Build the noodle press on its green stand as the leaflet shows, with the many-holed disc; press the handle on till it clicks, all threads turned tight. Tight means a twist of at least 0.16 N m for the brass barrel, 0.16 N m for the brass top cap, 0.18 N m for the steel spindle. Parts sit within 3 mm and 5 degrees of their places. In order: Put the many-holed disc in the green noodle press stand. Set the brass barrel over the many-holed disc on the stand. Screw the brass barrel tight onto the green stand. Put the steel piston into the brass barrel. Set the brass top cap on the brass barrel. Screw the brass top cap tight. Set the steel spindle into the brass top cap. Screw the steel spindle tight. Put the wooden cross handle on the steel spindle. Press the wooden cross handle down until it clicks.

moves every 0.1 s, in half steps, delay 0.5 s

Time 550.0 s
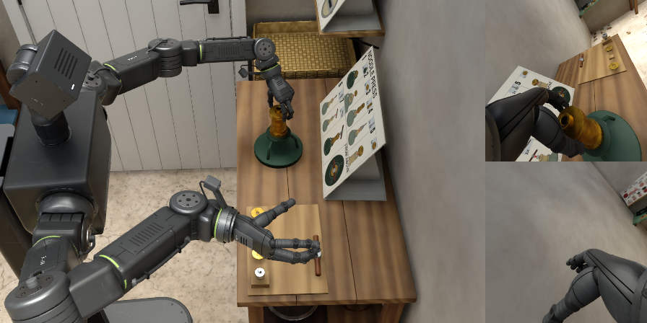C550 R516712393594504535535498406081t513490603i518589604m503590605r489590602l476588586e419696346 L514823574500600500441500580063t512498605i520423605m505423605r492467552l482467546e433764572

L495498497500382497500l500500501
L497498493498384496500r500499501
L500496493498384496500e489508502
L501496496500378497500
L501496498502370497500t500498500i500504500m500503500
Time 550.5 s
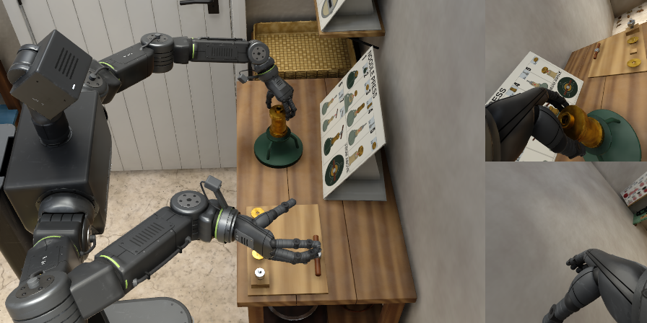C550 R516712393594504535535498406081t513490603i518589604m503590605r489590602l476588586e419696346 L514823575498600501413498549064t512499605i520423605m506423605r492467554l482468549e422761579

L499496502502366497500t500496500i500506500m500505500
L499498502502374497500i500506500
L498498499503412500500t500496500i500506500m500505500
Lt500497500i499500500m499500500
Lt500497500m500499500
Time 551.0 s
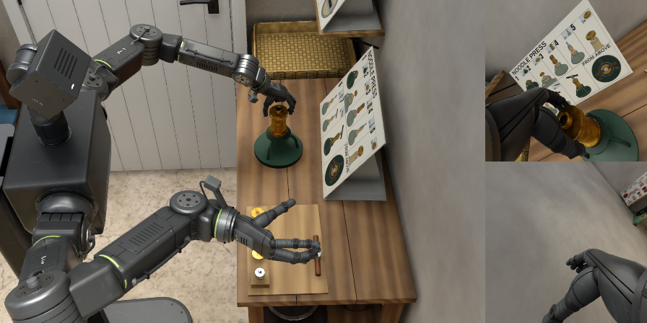C550 R516712393594504535535498406081t513490603i518589604m503590605r489590602l476588586e419696346 L513823574498600499406498466064t512499605i520423605m506423605r492466555l482468550e420762580

Li499503500m500503499
L494498501500498500500t501489500i500509500m500507499r500500498l500499499
Lt501482498i499513499m500512498l501500498
Lt501480498i499514499r500500497
L496500499500508500500t501479497i498514499m499511498l501500498
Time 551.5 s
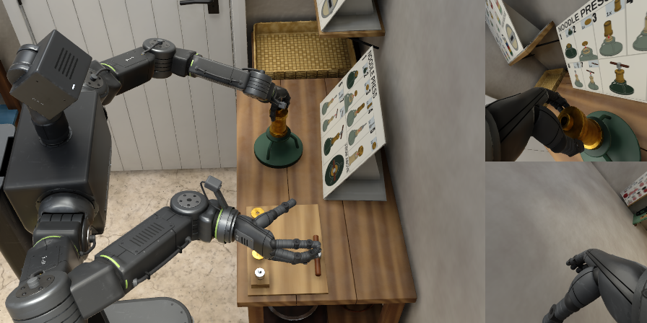C550 R516712393594504535535498406081t513490603i518589604m503590605r489590602l476588586e419696346 L514823574500600500448500414055t512494605i520427605m505426605r492466555l482468550e428767574

L496500499500538500500r500500498l501500498
L496500499500570500500r500500498
L496500499500592500500m500511498r500500498l500500498e457472533
L496500499500602500500
L496500499500604500500r500500498l500500498
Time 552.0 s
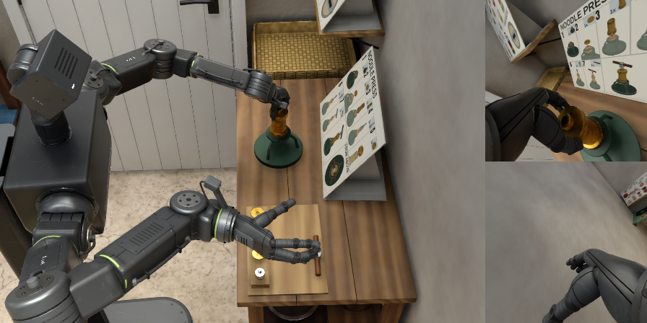C550 R516712393594504535535498406081t513490603i518589604m503590605r489590602l476588586e419696346 L514823574500600500449500414051t512492605i521429605m506429605r492466553l483467548e428767574

L497500500498600499500
L498500499500588497500
L498500499500574497500t499481497r500499498l500499499
L498500499500564497500
L498500499498556499500
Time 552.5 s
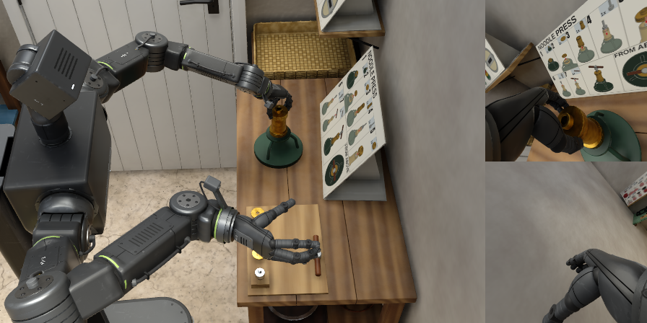C550 R516712393594504535535498406081t513490603i518589604m503590605r489590602l476588586e419696346 L514823574499600500412499453051t513492605i520428605m504429605r492466550l482467545e420762580

L497500498498540499500t496480497i500514498r499499499l500499499
L497500498
Lt493480497i501514499m502509499
hold
hold
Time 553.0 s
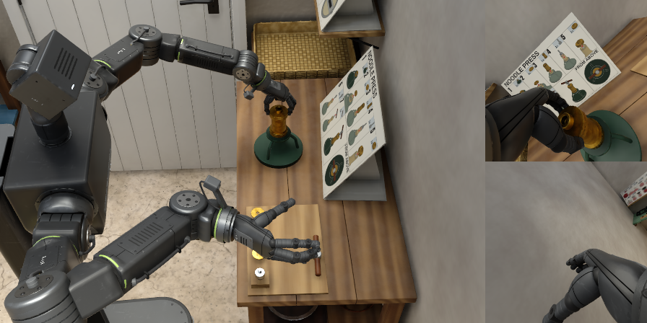C550 R516712393594504535535498406081t513490603i518589604m503590605r489590602l476588586e419696346 L514823574500600500401500513050t516492605i519429605m504430605r492465548l482466543e419760581

Lt495486499i500509500m501507499r500499500
L497500498502500501500t499496500i499503500m500502500r500499500
Lt501501500i499499500m499500500r500501500
L497500498502498501500t501501500i499498500m500499500r500501500
L498494499500500500500t501502500i500498500m500498500
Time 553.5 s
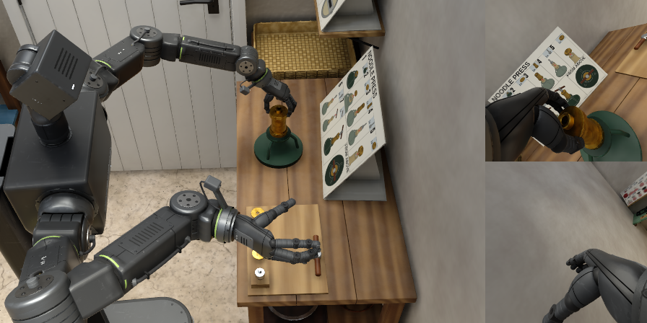C550 R516712393594504535535498406081t513490603i518589604m503590605r489590602l476588586e419696346 L514823574500600499402501521050t514492605i521429605m504429605r491465547l482465543e419761581

L498484499500502500500t500502500i500498500m500498500
L498468499500506500500t500506500i500494500m501494500r500500501l500500501
L497454498500510500500t498507500i500493500m501493500r500500503l500501504
L496446488500512500500i500495500r500501503
L494448474500514500500r500501505
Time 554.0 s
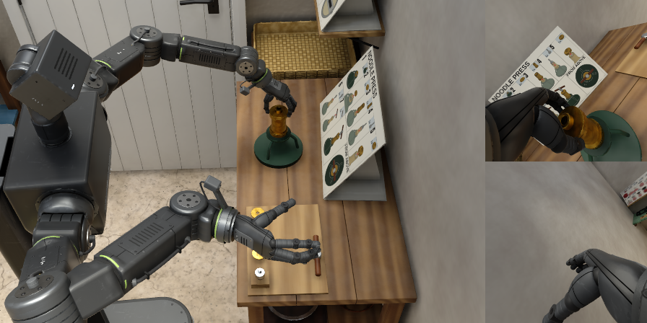C550 R516712393594504535535498406081t513490603i518589604m503590605r489590602l476588586e419696346 L514823574500600500402500520055t515494605i520427605m504427605r491465547l482465543e419761581

L492460445500514500500l501502503
L488474420500514500500t499500500r500500504e500488503
L483492392500514500500r500500502l501501502
L480502376500516500500t499498500i500502500m501503500r500500502l500499502
L479510367498516499500t500492500i500508500m501508500
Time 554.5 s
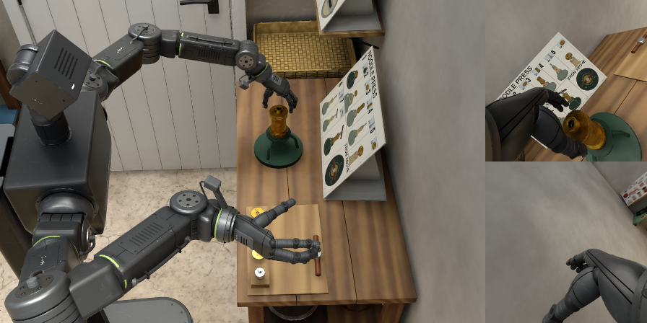C550 R516712393594504535535498406081t513490603i518589604m503590605r489590602l476588586e419696346 L513815573500600500403500526069t514501605i520420605m505420605r492466550l482466546e418758582

L479516367497516500500t500489500i500512500m500512500
L479520367497516500500t500489500i500511500m500511500
L479524367500516500500t500496500i500504500m500505500
L479526367500514500500t500497500i500504500m500504500
L479528367500514500500t500497500m500502500e542532468
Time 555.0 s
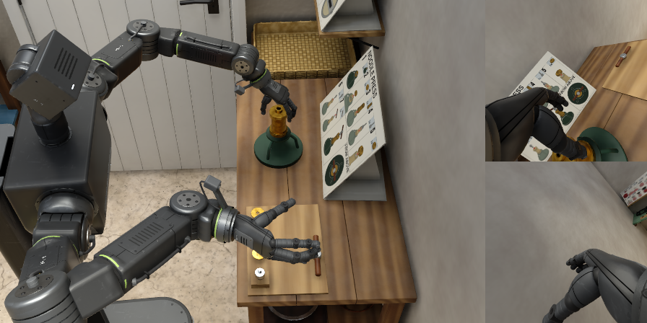C550 R516712393594504535535498406081t513490603i518589604m503590605r489590602l476588586e419696346 L511812551500600501407500537064t513500605i520422605m505423605r492466555l482467550e419757582

L479528367500514500500t500496500m500503500
L479526367498516499500t500499500m500501500
L479526367498516499500t500497500i500502500m500502500
L481528368499516502500t500499500i500500499m500499500
L481528368500514500500i500499500
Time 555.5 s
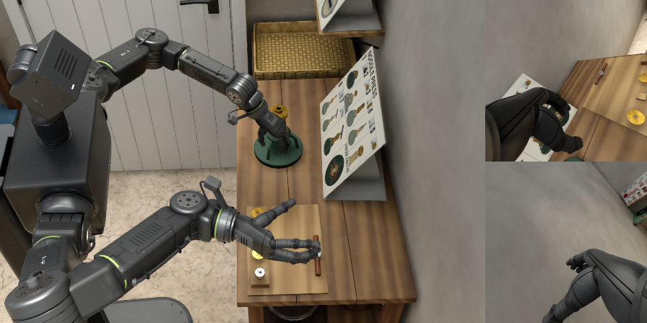C550 R516712393594504535535498406081t513490603i518589604m503590605r489590602l476588586e419696346 L507817526500600501411500546045t513490605i520433605m505433605r492466555l482467550e425764577

L481528368500514500500i500499500
L479528370498514499500e549540424
L479532370498516499500e547538420
L478534372498516499500
L478538372500516500500
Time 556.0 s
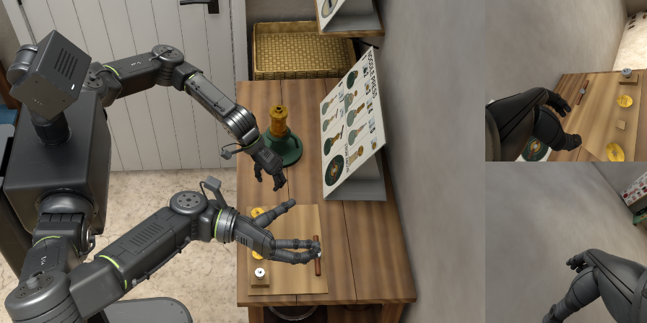C550 R516712393594504535535498406081t513490603i518589604m503590605r489590602l476588586e419696346 L503824495500600500418499557039t513487605i520435605m505435605r492466555l482467550e436773566

L480538383500514500500
L482542397500514500500
L487542425498514499500
L490540449498512499500
L495532477498510499500
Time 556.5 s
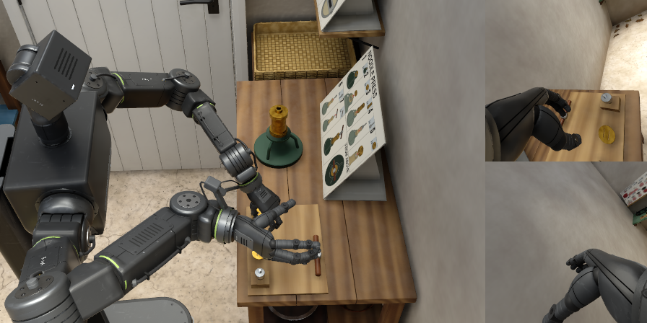C550 R516712392594504535535498406081t513490603i518589604m503590605r489590602l476588586e419696346 L499830470500600500424500565040t513487605i520434605m505434605r492466555l482467550e446782548

L496522492
L497512500
hold
hold
hold
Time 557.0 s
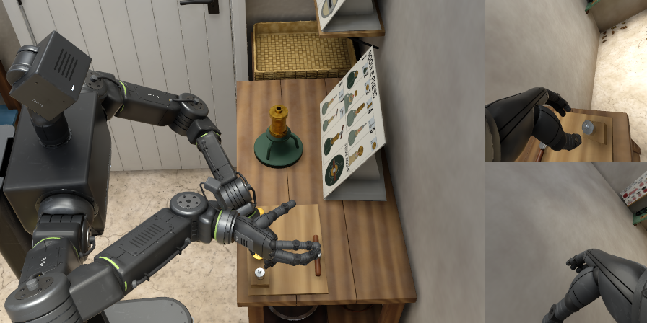C550 R516712392594504535535498406081t513490603i518589604m503590605r489590602l476588586e419696346 L496840451499600500431499572040t513487605i520434605m505434605r492466555l482467550e449787535

hold
hold
hold
hold
hold
L498500503
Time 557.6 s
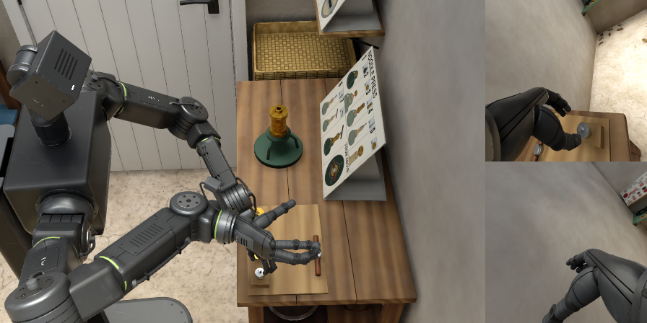C550 R516712392594504535535498406081t513490603i518589604m503590605r489590602l476588586e419696346 L496841450500600500432500573040t513487605i520434605m505434605r492466555l482467550e448788535

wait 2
L498504503
L499510504
L499522504
L498532503
L498538503
L498538503
L499536502e497506490
L497532500
L497526500
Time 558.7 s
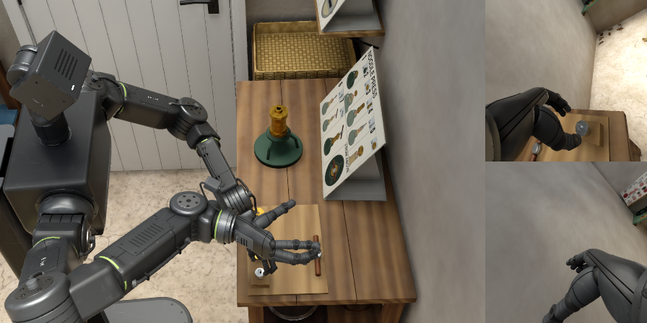C550 R516712392594504535535498406081t513490603i518589604m503590605r489590602l476588586e419696346 L497845451500600500432500573040t513487605i520434605m505434605r492466555l482467550e447789534

L497518500t500497500i500503500m500503500
L499510502t500495500i500505500m500505500
Lt500495500i500505500m500505500
Lt500495500i500505500m500505500
Lt500495500i500505500m500505500
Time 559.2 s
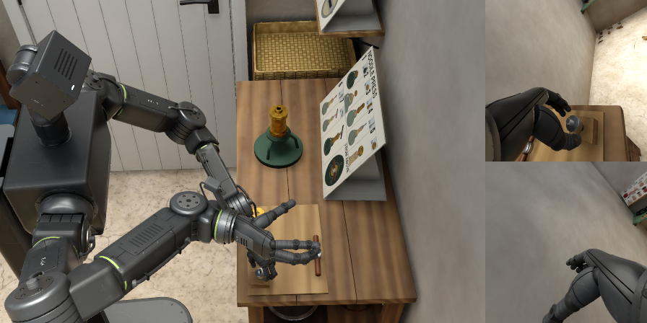C550 R516712392594504535535498406081t513490603i518589604m503590605r489590602l476588586e419696346 L497853451500600500432500573040t513487605i520434605m505434605r492466555l482467550e446791532

Lt500495500i500505500m500505500
Lt500495500i500505500m500505500
Lt499500500i500501500m500506500
Lt500498499i500502499m500501499
Lt500491498i499504499m500502499l500500499
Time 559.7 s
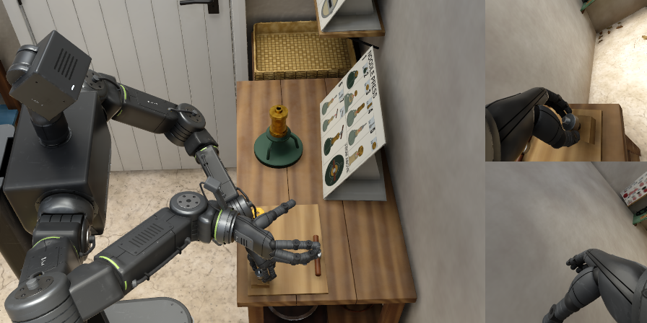C550 R516712392594504535535498406081t513490603i518589604m503590605r489590602l476588586e419696346 L497854451500600500432500573027t513480605i520441605m505441605r492466555l482467550e446791532

Lt501485496i499506499m500504498r500500498l500500498
Ll501500498
Lt501488497r500500497l501500498
Li499507498l501500498
Lm500506498r500500498
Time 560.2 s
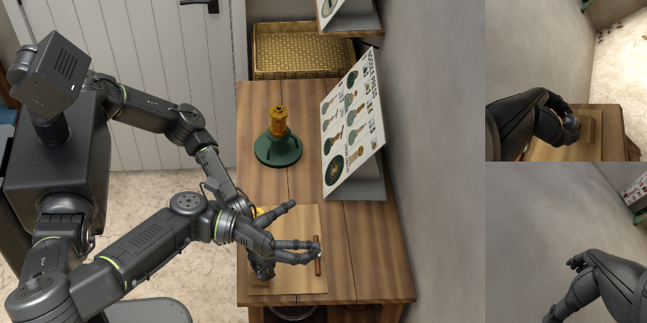C550 R516712392594504535535498406081t513490603i518589604m503590605r489590602l476588586e419696346 L497854451500600500432500573023t513479605i520443605m505444605r492466555l482467550e446791532

L498494503500498500500r500500498l500500498
L498486503500492500500
L497474500500484500500r500500498l500500498
L497462500500476500500
L497450500500468500500r500500498l500499498
L498444503500462500500t502487497i499508498r500499498
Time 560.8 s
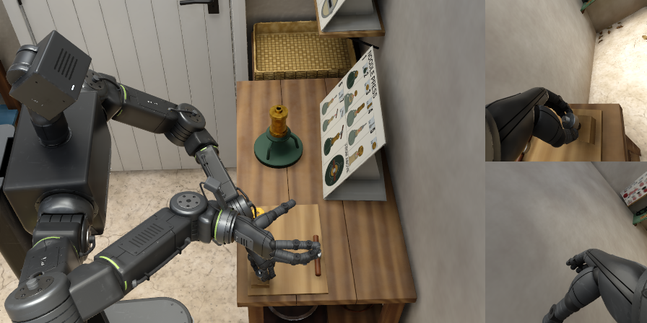C550 R516712392594504535535498406081t513490603i518589604m503590605r489590602l476588586e419696346 L497854451500600500432500573021t513478604i520443606m506444605r492466552l483467547e446791532

L499440509500460500500t502486496m499507497
L501440520501460498500t502484496i499509498l500499499
L505440545501460498500r500499499
L507440573501460498500
L511442601500460500500e488482562
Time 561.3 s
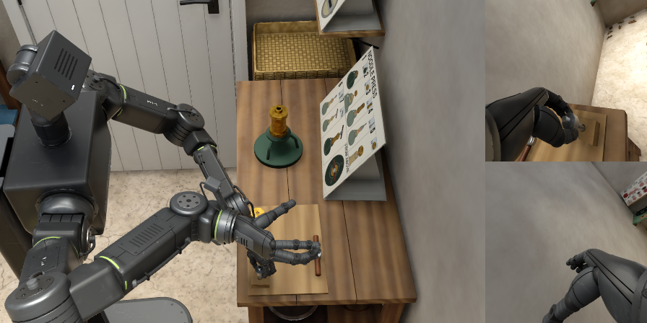C550 R516712392594504535535498406081t513490603i518589604m503590605r489590602l476588586e419696346 L497847451499600500422500562021t513478604i520443606m506445605r492467549l482466544e445792532

L514440618500460500500e485474573
L516442626500460500500r499499499e483466579
L515442631500460500500e491446585
L517444632502462501500e498424589
L517442632502462501500e502404590
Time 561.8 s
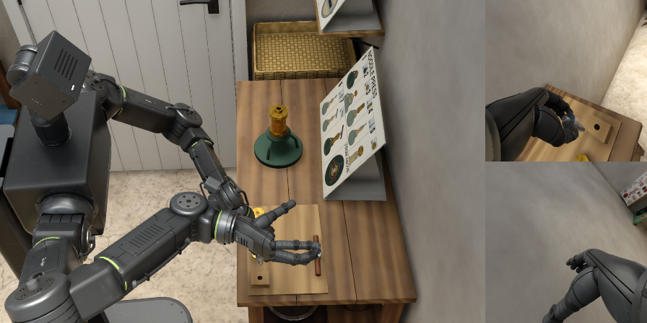C550 R516712392594504535535498406081t513490603i518589604m503590605r489590602l476588586e419696346 L498835459500600500407500536021t513478605i520443606m505445605r492465547l482465543e443792538

L517444632502460501500e499396585
L517444632500460500500e493390579
L516444634500460500500e485394570
L516442634500460500500e478396563
L516442634500460503500e476402551
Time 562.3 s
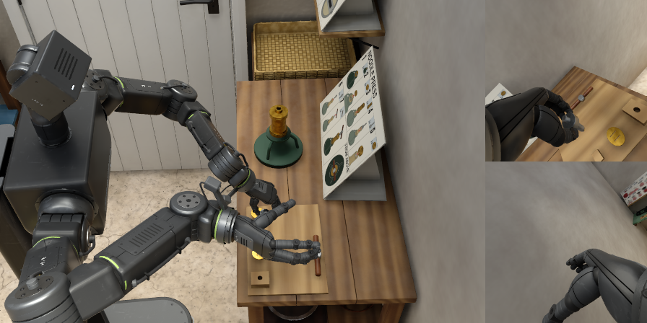C550 R516712392594504535535498406081t513490603i518589604m503590605r489590602l476588586e419696346 L501823486500600500400500508021t513478605i520443606m505445605r491464547l482465543e441780556

L515444631500458503500e469424544
L515444631502458501500e463446538
L515446631500460500500e462452532
L515450631500460500500e467460526
L517458632500460500500e471466521
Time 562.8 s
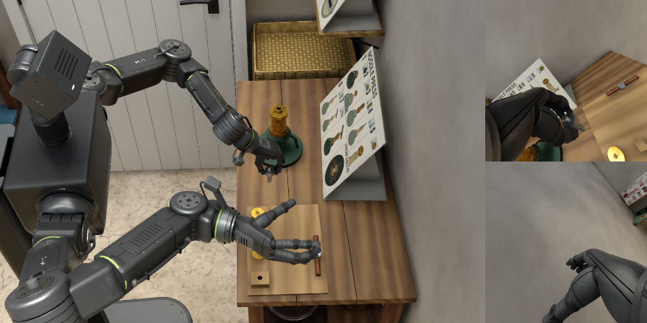C550 R516712393594504535535498406081t513490603i518589604m503590605r489590602l476588586e419696346 L505811513501600500402501479021t513478605i520443606m505445605r491464547l482465543e437758572

L517472635502460501500e474482516
L517486635503460500500i498510497e479488512
L516500629501460498500
L513510617501460498500
L510520590501462498500
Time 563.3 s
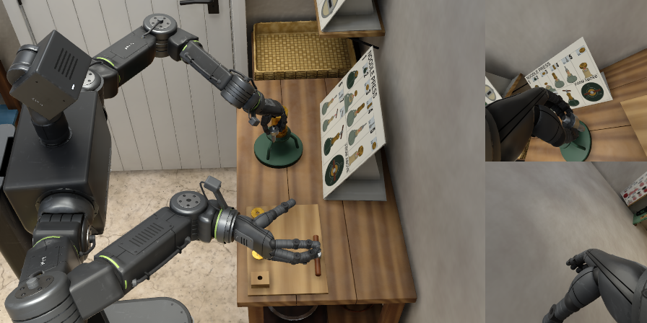C550 R516712393594504535535498406081t513490603i518589604m503590605r489590602l476588586e419696346 L510800544500600499415499448021t513478605i520443606m505445605r491464547l482465543e429747579

L506526561503466500500
L502528528503474500500
L500522510502482501500
hold
hold
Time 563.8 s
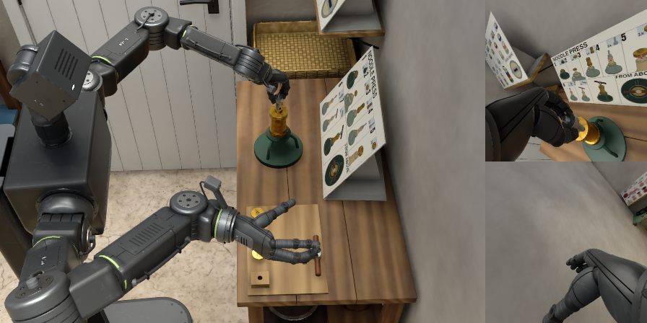C550 R516712393594504535535498406081t513490603i518589604m503590605r489590602l476588586e418696346 L513800571500600499433499426021t513478605i520443606m505445605r491464547l482465543e426746580

L497500498501500498500
hold
hold
L497498500
hold
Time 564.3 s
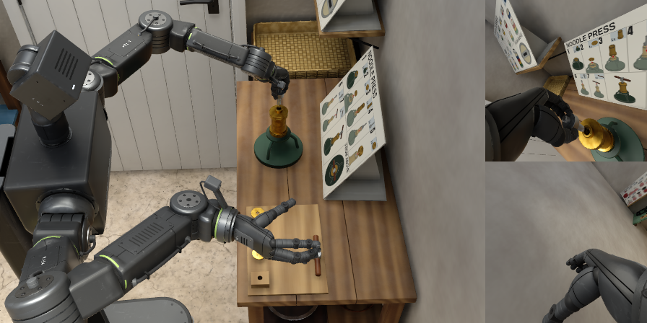C550 R516712393594504535535498406081t513490603i518589604m503590605r489590602l476588586e418696346 L514804574499600500443499418021t513478605i520443606m505445605r491464547l482465543e428748579

hold
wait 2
L498496496
hold
hold
L497498498
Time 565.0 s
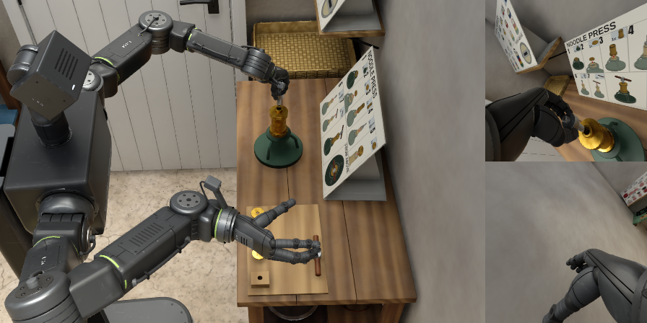C550 R516712393594504535535498406081t513490603i518589604m503590605r489590602l476588586e418696346 L514804575500600500443500418021t513478605i520443606m505445605r491464547l482465543e428748579

Lt501485495m500505498
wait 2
L498502499
L497506500
L497510500
L497510500
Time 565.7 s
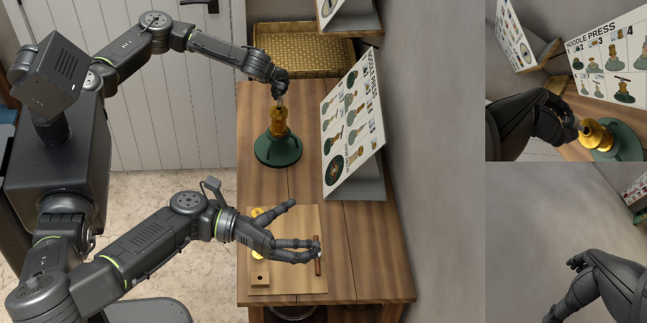C550 R516712393594504535535498406081t513490603i518589604m503590605r489590602l476588586e418696346 L514804574500600500443500418021t513478605i520443606m505445605r491464547l482465543e428748579

L497510498
L497510498
L497510498
L498510499
L498510499
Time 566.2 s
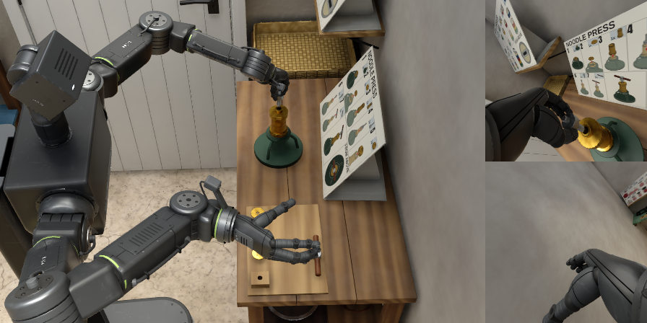C550 R516712393594504535535498406081t513490603i518589604m503590605r489590602l476588586e418696346 L514806574500600500443500418021t512478604i520444606m505445605r491464547l482465543e428749579

L498510499
L497510500
L497510500
hold
hold
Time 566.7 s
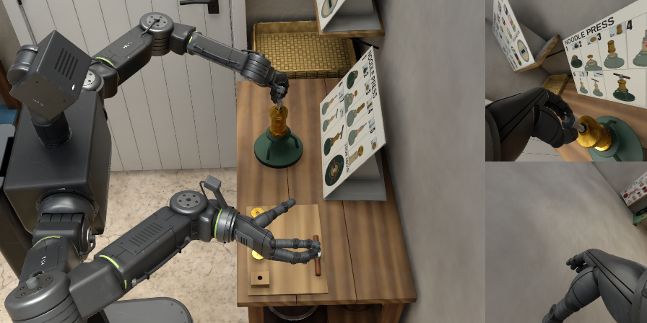C550 R516712393594504535535498406081t513490603i518589604m503590605r489590602l476588586e418696346 L514808574500600500443500418021t512478604i520444606m505445605r491464547l482465543e429750579

hold
hold
hold
hold
L498500499499544502500
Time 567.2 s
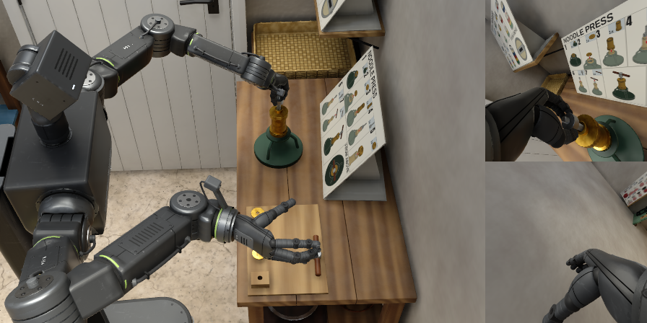C550 R516712393594504535535498406081t513490603i518589604m503590605r489590602l476588586e418696346 L514810574500600500443500418021t512478604i520444605m505445605r491464547l482465543e429750579

L498500499499590502500e450486526
L498500499500626500500
L497500498498636499500
L497500498498632499500
L498500499498626499500
L500500500500622497500
L500500500500622497500
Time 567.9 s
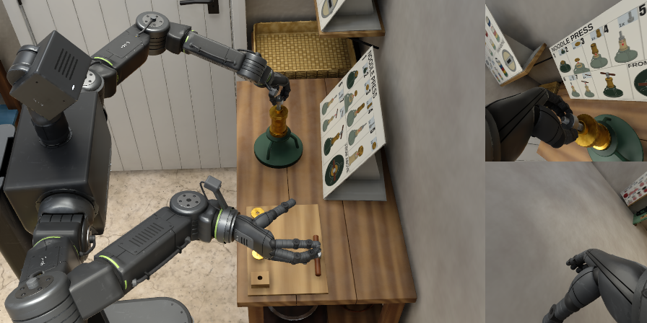C550 R516712393594504535535498406081t513490603i518589604m503590605r489590602l476588586e418696346 L514811574499600500416499446021t512478604i520444605m505445605r491464547l482465543e423749582

L498500499500628497500
L500500497498634499500e598528445
L498500496497614498500t501493499i499506499m500503500
L498498496496574499500t499500500i500501500m500500501
Lt499501500i500499500m500499500
